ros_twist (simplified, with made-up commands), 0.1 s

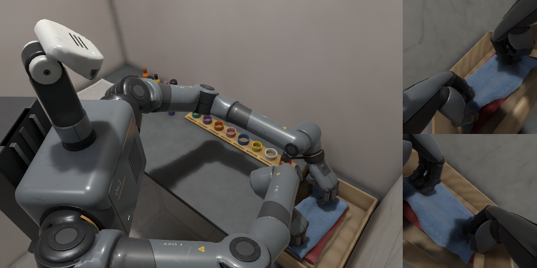R 554 31 44, 0 -1 -100, 79 -62 1, 0, tips 17 47 119, 25 59 124, 6 59 124, -13 57 121. L 654 158 58, 0 0 -100, -65 76 0, 26, tips 17 -25 123, 25 -67 124, 6 -67 124, -14 -65 121. Base. Camera 344 -404 933, -7 69 -72, 100 6 -4

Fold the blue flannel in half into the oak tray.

right_twist: {linear: {x: 0.004, y: -0.004, z: 0.000}, angular: {x: 0.00, y: 0.00, z: 0.00}}
right_gripper: {position: 0.000}
right_thumb: {thumb_x: 0.005, thumb_y: 0.019, thumb_z: -0.012}
right_index: {index_x: 0.000, index_y: -0.012, index_z: -0.009}
right_middle: {middle_x: 0.000, middle_y: -0.012, middle_z: -0.003}
right_ring: {ring_x: 0.000, ring_y: 0.000, ring_z: 0.000}
left_twist: {linear: {x: 0.006, y: -0.006, z: 0.000}, angular: {x: 0.00, y: 0.00, z: 0.00}}
left_gripper: {position: 0.014}
left_thumb: {thumb_x: 0.001, thumb_y: -0.023, thumb_z: 0.000}
left_index: {index_x: -0.001, index_y: 0.012, index_z: 0.000}
left_middle: {middle_x: 0.000, middle_y: 0.012, middle_z: 0.000}
left_ring: {ring_x: 0.001, ring_y: 0.015, ring_z: 0.000}
cmd_vel: {linear: {x: 0.000, y: 0.000}, angular: {z: 0.00}}
